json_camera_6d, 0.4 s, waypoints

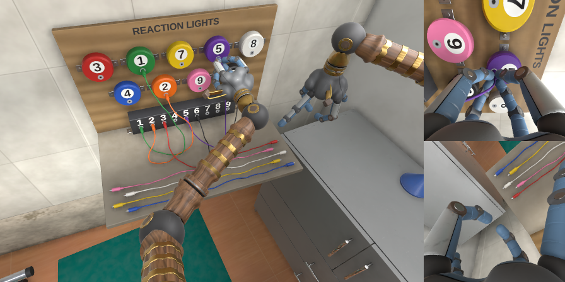R 357 -95 910, -4 64 76, -46 -69 56, 19, tips 0 -19 163, 143 0 160, 0 19 163, -145 0 158. L 37 -280 938, -33 -73 60, -63 -29 -71, 10, tips 0 16 178, 13 0 177, 0 -13 178, -15 0 177. Base. Camera 821, 4 -64 -77
{"right": {"position": [0.357, -0.095, 0.910], "rotation": [-0.886, 0.331, -0.324, -0.461, -0.689, 0.558], "gripper": 0.019, "thumb": [0.000, -0.019, 0.163], "index": [0.143, 0.000, 0.160], "middle": [0.000, 0.019, 0.163], "ring": [-0.145, 0.000, 0.158]}, "left": {"position": [0.037, -0.280, 0.938], "rotation": [-0.699, 0.613, 0.368, -0.634, -0.295, -0.714], "gripper": 0.010, "thumb": [0.000, 0.016, 0.178], "index": [0.013, 0.000, 0.177], "middle": [0.000, -0.013, 0.178], "ring": [-0.015, 0.000, 0.177]}, "base": [0.000, 0.000, 0.000]}

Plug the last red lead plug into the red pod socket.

{"right": {"position": [0.299, -0.063, 0.982], "rotation": [-0.916, 0.280, -0.287, -0.399, -0.714, 0.575], "gripper": 0.019, "thumb": [0.000, -0.019, 0.163], "index": [0.147, 0.000, 0.156], "middle": [0.000, 0.019, 0.163], "ring": [-0.145, 0.000, 0.158]}, "left": {"position": [0.041, -0.274, 0.932], "rotation": [-0.700, 0.611, 0.369, -0.634, -0.295, -0.715], "gripper": 0.034, "thumb": [0.000, 0.028, 0.179], "index": [0.029, 0.000, 0.179], "middle": [0.000, -0.029, 0.179], "ring": [-0.029, 0.000, 0.179]}, "base": [0.000, 0.000, 0.000]}
